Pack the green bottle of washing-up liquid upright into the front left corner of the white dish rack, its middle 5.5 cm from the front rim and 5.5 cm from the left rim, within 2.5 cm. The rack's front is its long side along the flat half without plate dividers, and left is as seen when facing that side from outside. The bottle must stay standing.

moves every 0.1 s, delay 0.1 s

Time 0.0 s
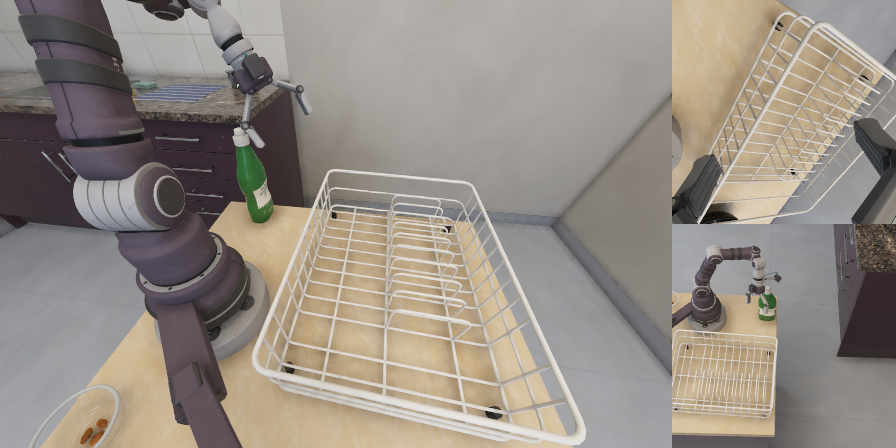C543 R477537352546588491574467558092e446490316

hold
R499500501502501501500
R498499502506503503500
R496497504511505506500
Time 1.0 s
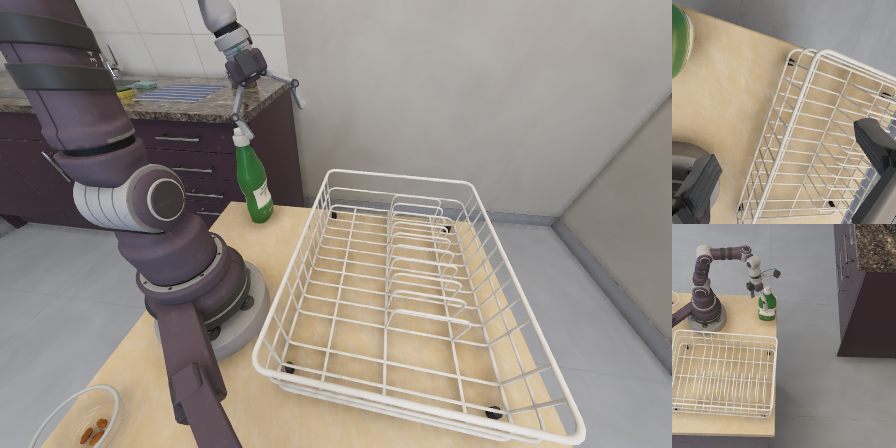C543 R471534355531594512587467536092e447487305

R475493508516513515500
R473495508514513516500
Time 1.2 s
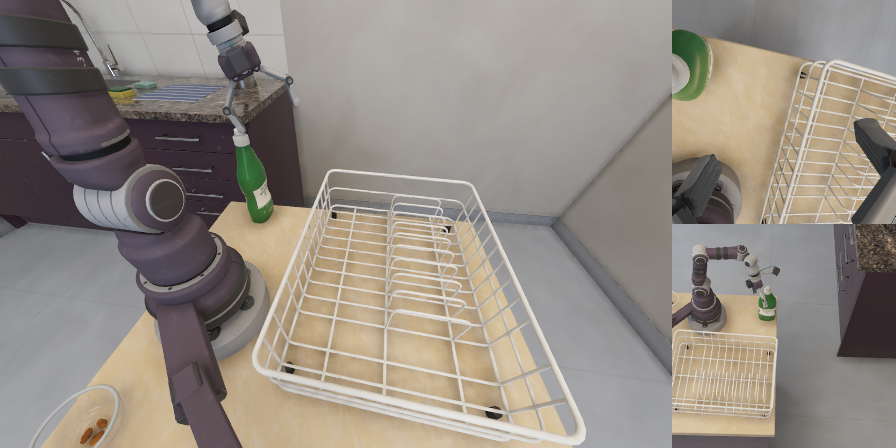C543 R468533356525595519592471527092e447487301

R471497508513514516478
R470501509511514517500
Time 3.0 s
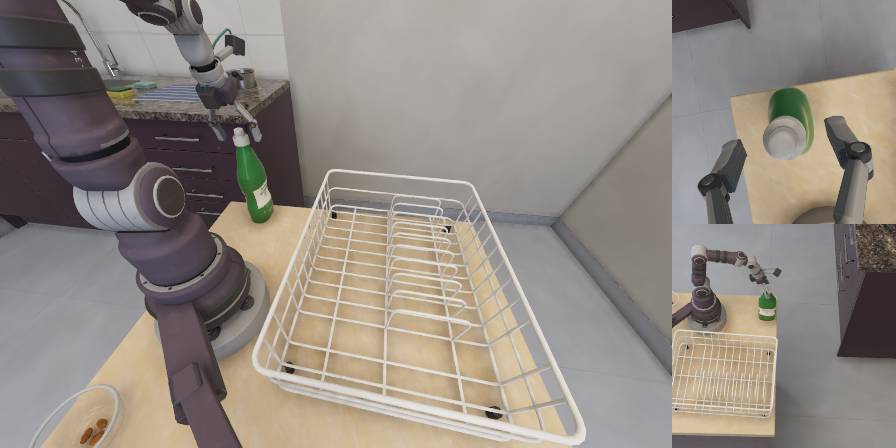C543 R450545366501594534600500495052e447487304

hold
R500502501500499500500
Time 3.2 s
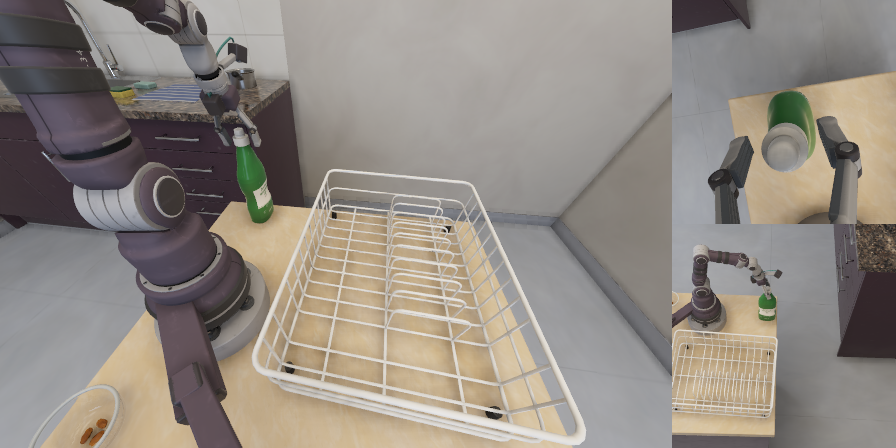C543 R450547366501594534600500495050e447487305

R500500500500499500460
R500500500500500500460
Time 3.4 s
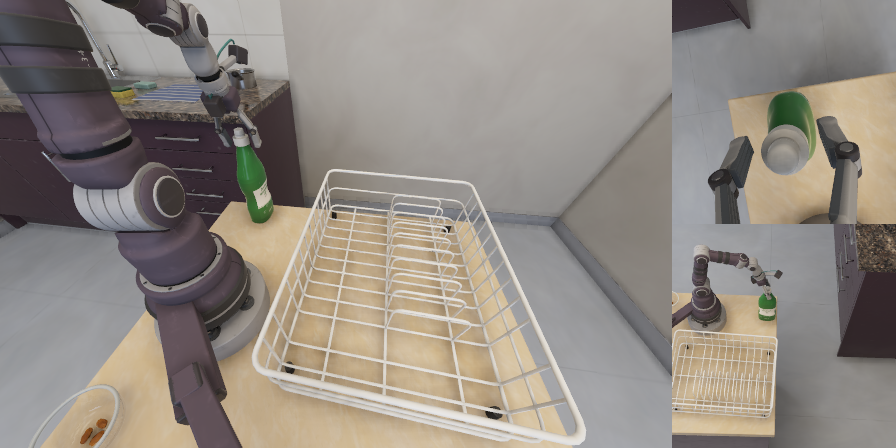C543 R450547366501594534600500495050e447487305

R500500500500500500460
R500500500500500500460
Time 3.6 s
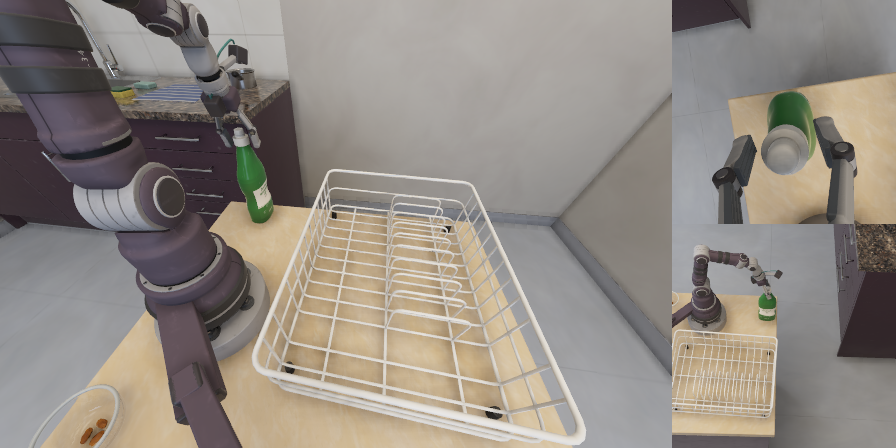C543 R450547366501594534600500495038e447487305

R500500500500500500462
hold
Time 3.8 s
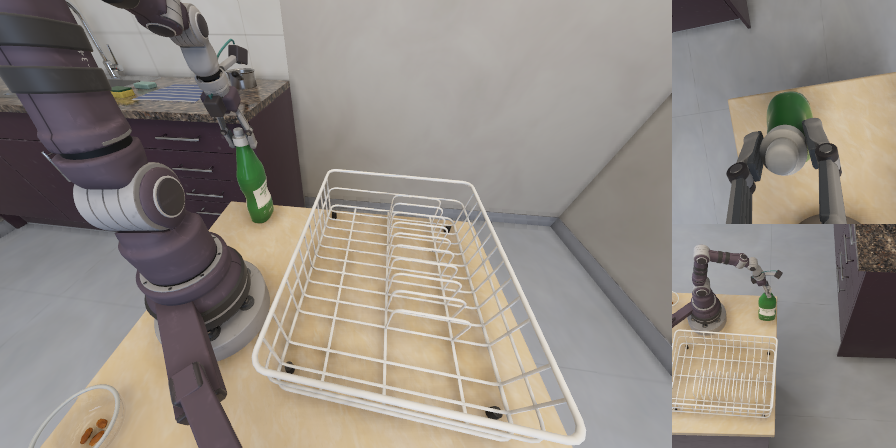C543 R450547366501594534600500496030e447487305

hold
hold
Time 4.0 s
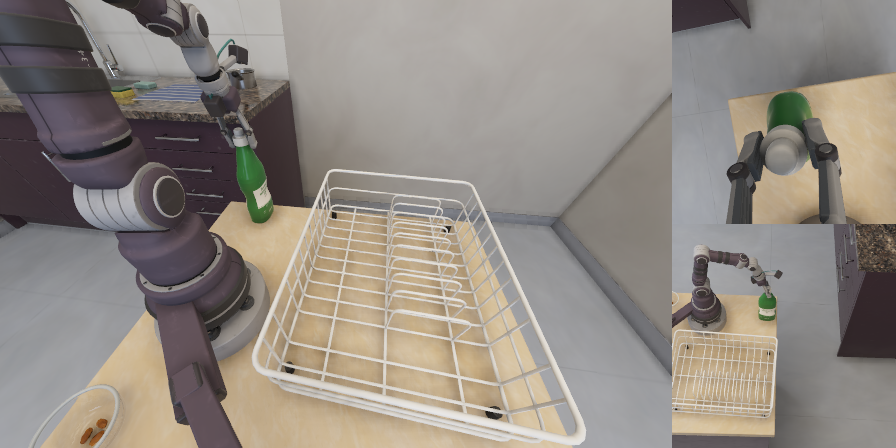C543 R450547366501594534600500495030e447487305

R500499500
R500492500
R500484500
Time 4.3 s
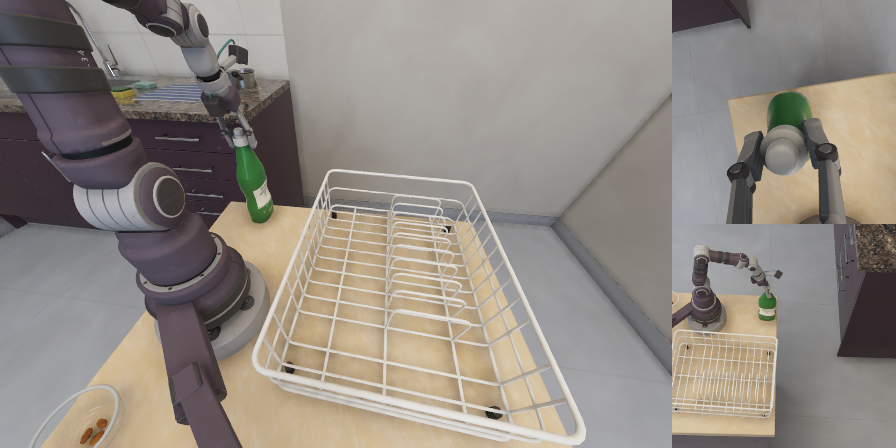C543 R450547366501594534600500495030e447487305

R500472500
R500465500
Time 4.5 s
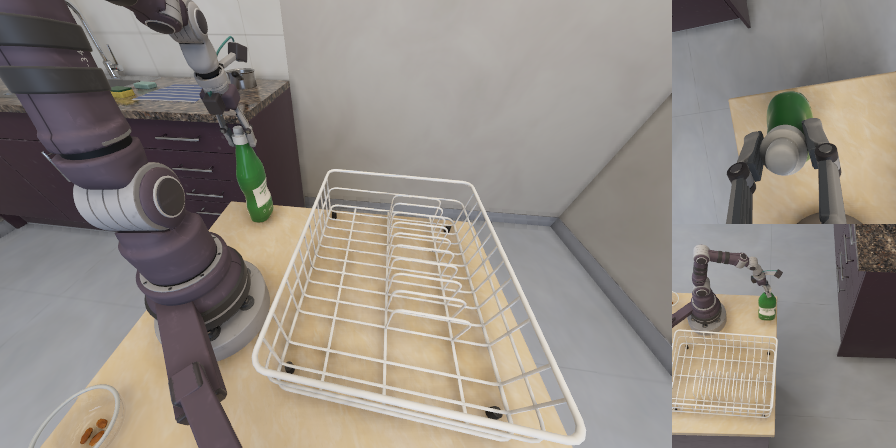C543 R450544366501594533600500495030e447487304

R501463500
R501468500
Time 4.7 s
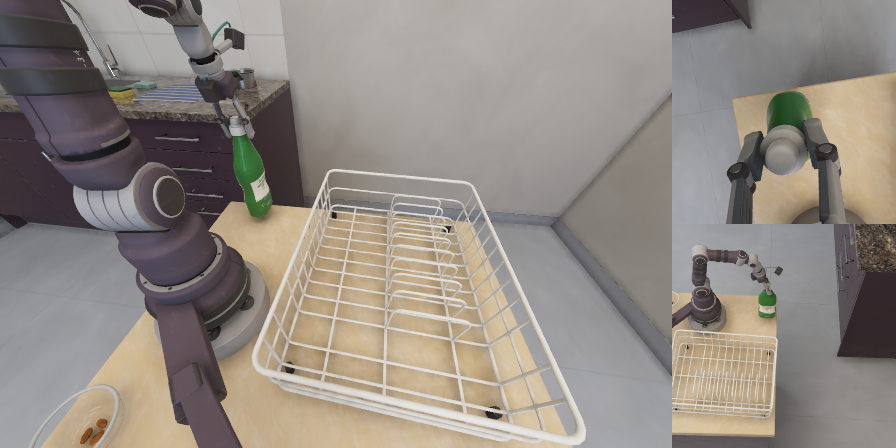C543 R450540366501594533600500495030e447487303

R500478500
hold
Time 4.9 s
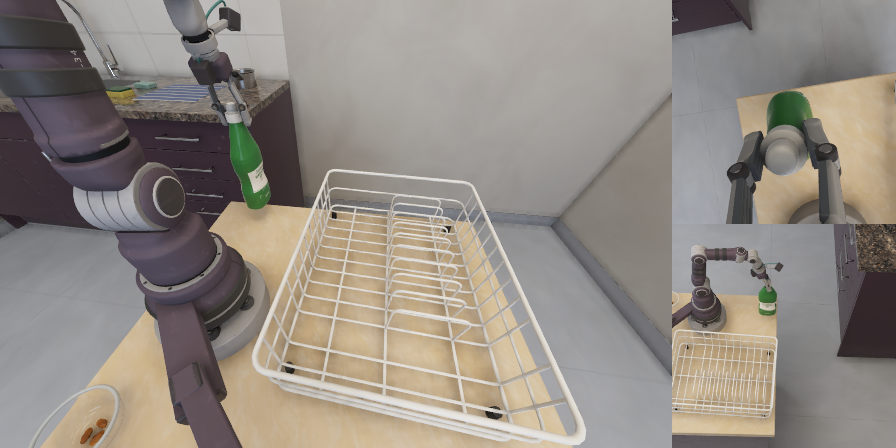C543 R450533366501594534600500495030e447487302

hold
hold
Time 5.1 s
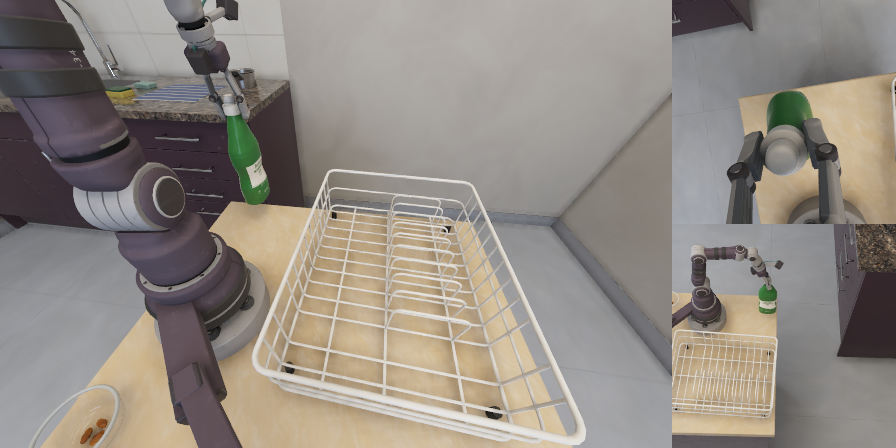C543 R450532366501594534600500495030e447487302

hold
R508492497500503500500
R518485494500508500500
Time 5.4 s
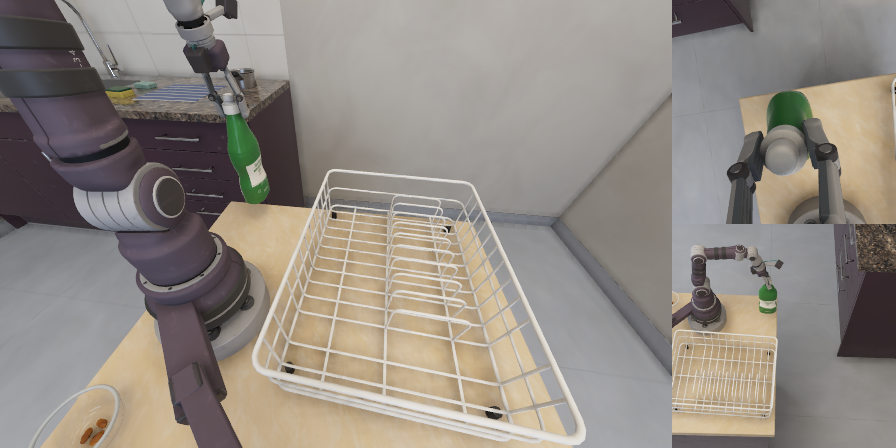C543 R450532366501594534600500495030e447487302

R531474490500514499500
R540467487501518500500
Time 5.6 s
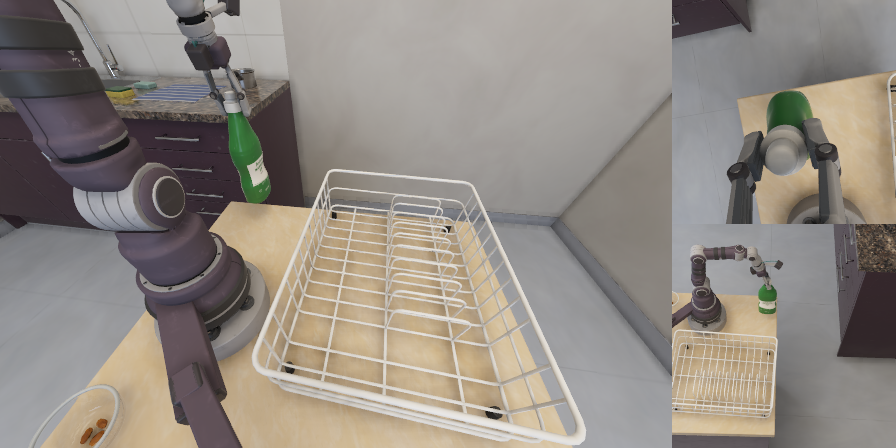C543 R453529365503594533600500491030e447487301

R546463484501521500500
R550463483500523500500
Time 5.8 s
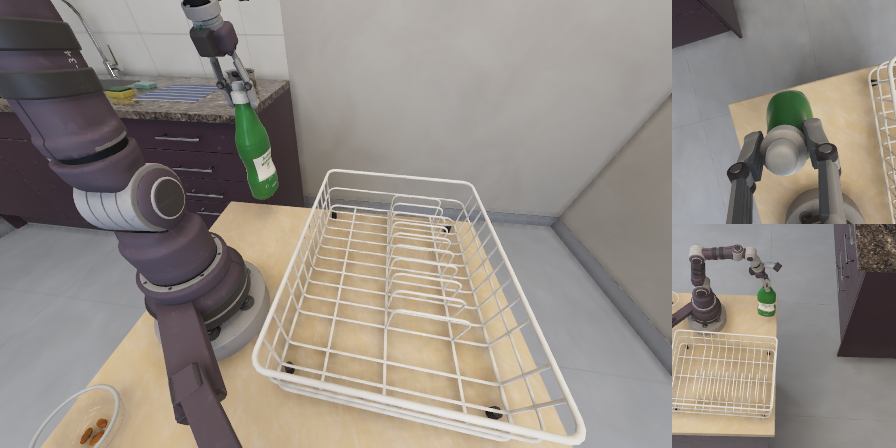C543 R460524363507594533598500480030e448487301

R552465482500525500500
R553469483500525501500
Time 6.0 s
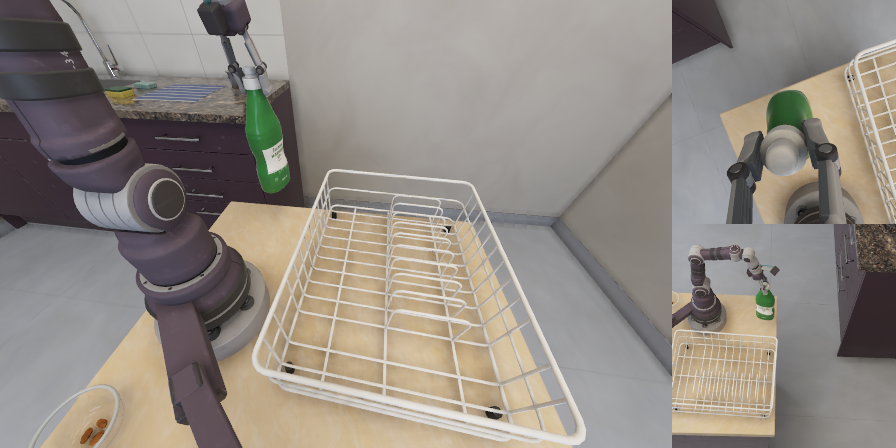C543 R466519361510594532596500471030e448487301

R553474483501525500500
R555479483501525500500
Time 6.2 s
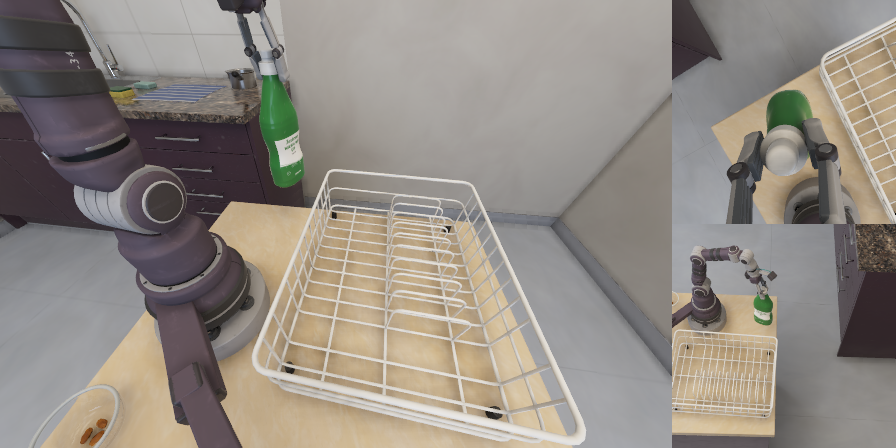C543 R475514358514594530591500458030e449487303

R557486483501525500500
R558493484501525500500
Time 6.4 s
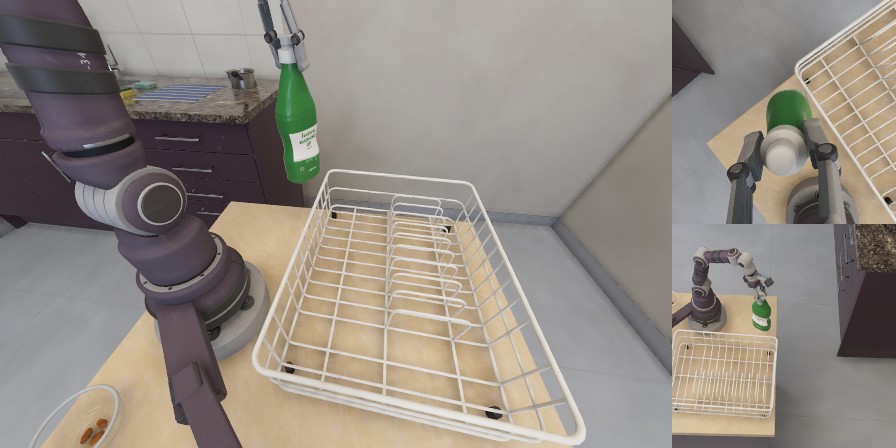C543 R486510354519594527582500443030e453488309

R555504488501522500500
R550515492500519500500
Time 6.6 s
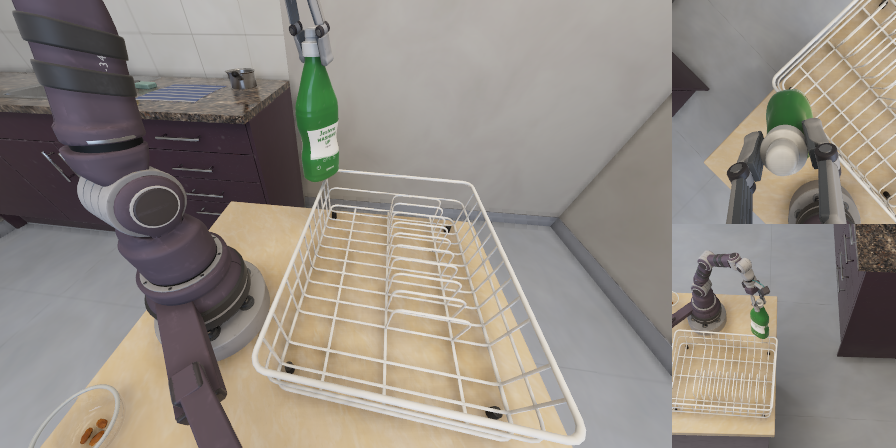C543 R493509353522594526576500435030e455488311

R537530498500514500500
R524543504500510500500
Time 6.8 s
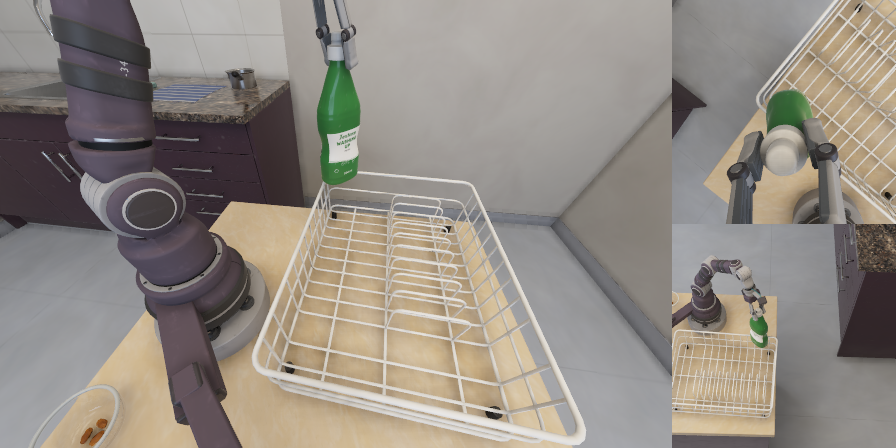C543 R503512351525594523566500425030e460491314

R510552509500507500500
R500555510
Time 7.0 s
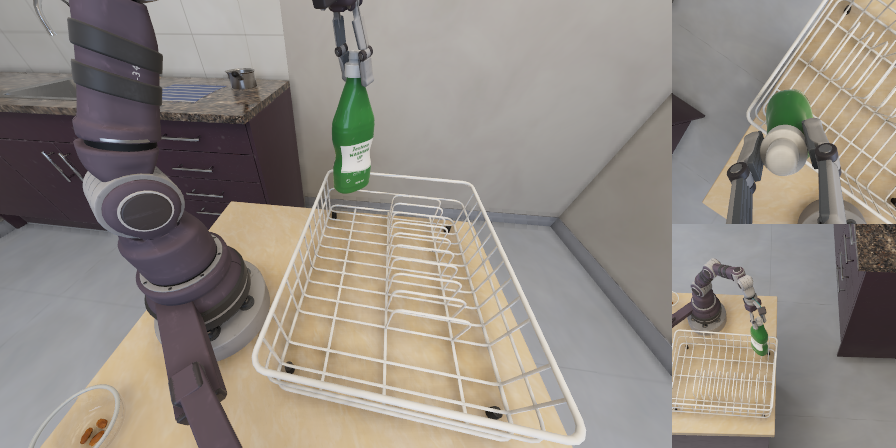C543 R507519352526594522562501421030e461491313

R494550509499503500500
R492541507
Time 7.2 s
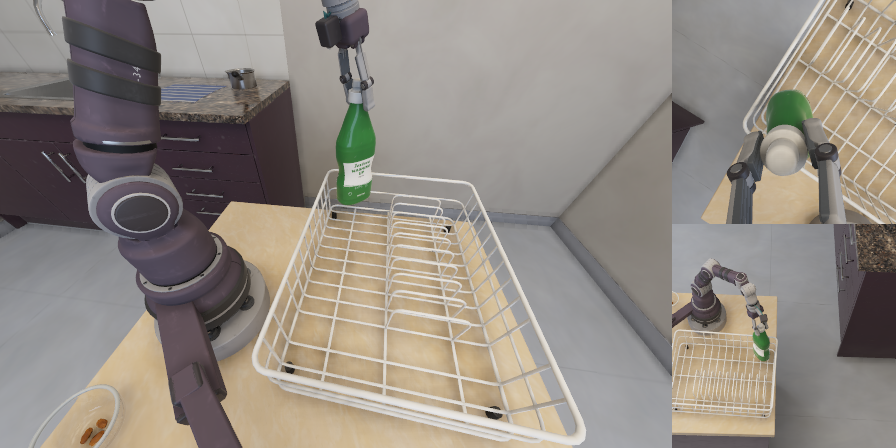C543 R508526353527594521560501420030e461490312

R493531505500501500500
R495523503
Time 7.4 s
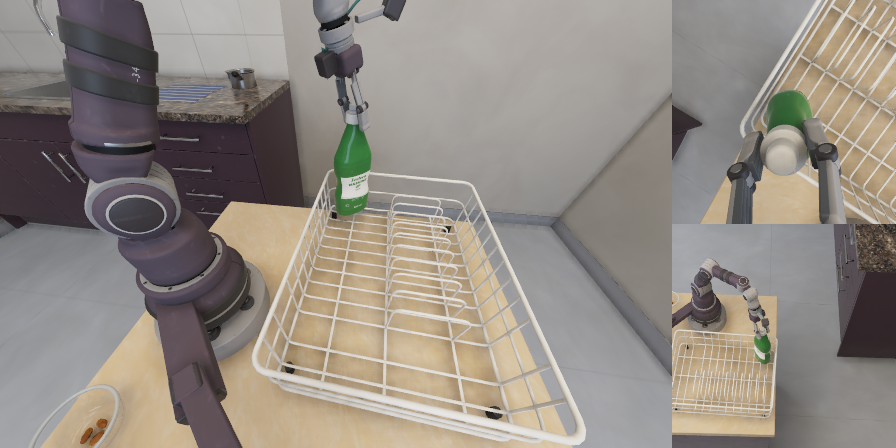C543 R506535355527594520559500419030e461490311

R497516502
R498511501
